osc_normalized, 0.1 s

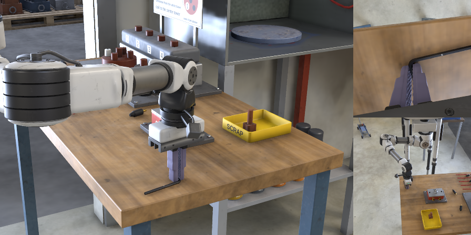R 595 -189 12, 0 0 -100, -99 -13 0, 5. Base. Camera 111 -1075 528, 45 82 -36, 88 -48 1

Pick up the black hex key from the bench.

[-0.004, 0.000, 0.025, 0.000, 0.000, 0.000, 0.99, 0.000, 0.000, 0.000]
